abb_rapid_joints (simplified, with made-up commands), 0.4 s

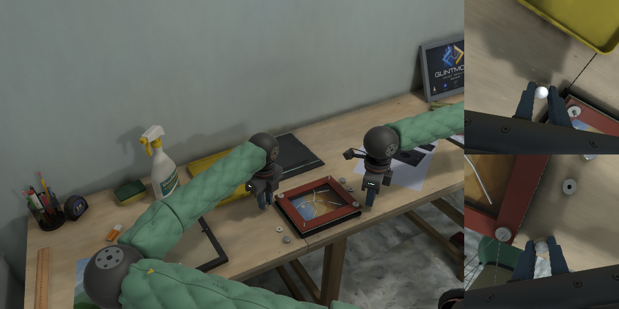R joints 87 44 -86 132 89 -92 -129, 550 -92 35, -1 0 -100, 60 -80 -1, 20. L joints 93 49 -93 116 91 -88 82, 694 187 35, 0 0 -100, 27 -96 0, 20. Torso joints 450. Camera -35 563 844, 75 -29 -60, -42 -90 -9
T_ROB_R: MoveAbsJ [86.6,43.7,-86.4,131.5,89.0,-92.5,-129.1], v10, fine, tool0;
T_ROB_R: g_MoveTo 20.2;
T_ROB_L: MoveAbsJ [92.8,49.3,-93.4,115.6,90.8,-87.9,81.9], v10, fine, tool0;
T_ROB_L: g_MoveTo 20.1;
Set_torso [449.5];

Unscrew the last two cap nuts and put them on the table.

T_ROB_R: MoveAbsJ [84.9,43.7,-87.4,131.5,86.7,-91.6,-123.1], v60, fine, tool0;
T_ROB_R: g_MoveTo 0.0;
T_ROB_L: MoveAbsJ [91.3,49.3,-93.9,115.5,89.2,-86.9,76.9], v60, fine, tool0;
T_ROB_L: g_MoveTo 0.3;
